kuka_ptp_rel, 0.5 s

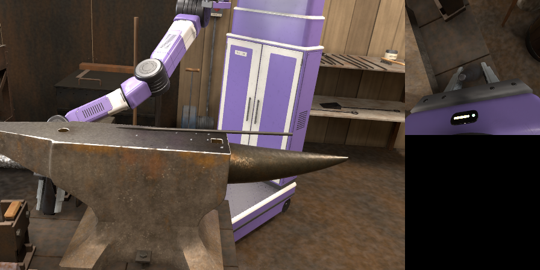R joints -29 57 98 52 -40 -58 101, 972 72 23, 34 26 -91, 59 -81 -1, 49. Torso joints 269. Camera 1385 1080 713, -69 -62 -37, -69 72 8

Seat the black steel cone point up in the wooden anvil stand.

PTP_REL {A1 0.62, A2 -0.07, A3 0.54, A4 -1.25, A5 -0.52, A6 0.99, A7 -0.07}
GRIP(38.9)
SET_torso({t1 -1.3})
